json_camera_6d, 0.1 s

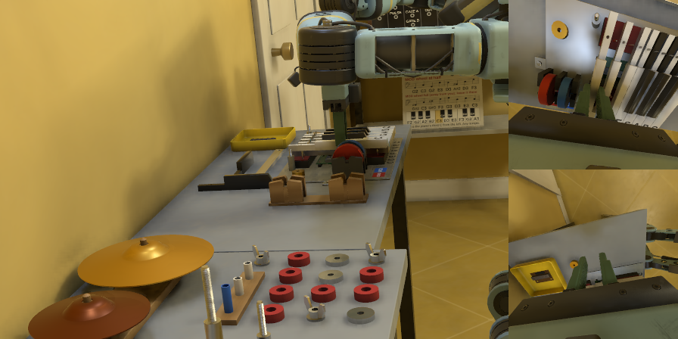R 218 -194 2026, 10 96 26, 97 -3 -26, 23. L 179 -63 1742, 10 96 26, 24 -28 93, 13. Base. Camera 468, -11 -96 -26
{"right": {"position": [0.218, -0.194, 2.026], "rotation": [0.238, -0.282, 0.930, 0.966, -0.035, -0.258], "gripper": 0.023}, "left": {"position": [0.179, -0.063, 1.742], "rotation": [-0.966, 0.030, 0.258, 0.240, -0.276, 0.931], "gripper": 0.013}, "base": [0.000, 0.000, 0.000]}

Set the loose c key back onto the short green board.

{"right": {"position": [0.218, -0.194, 2.026], "rotation": [0.238, -0.282, 0.930, 0.966, -0.035, -0.258], "gripper": 0.023}, "left": {"position": [0.180, -0.058, 1.744], "rotation": [-0.966, 0.030, 0.258, 0.240, -0.276, 0.931], "gripper": 0.000}, "base": [0.000, 0.000, 0.000]}
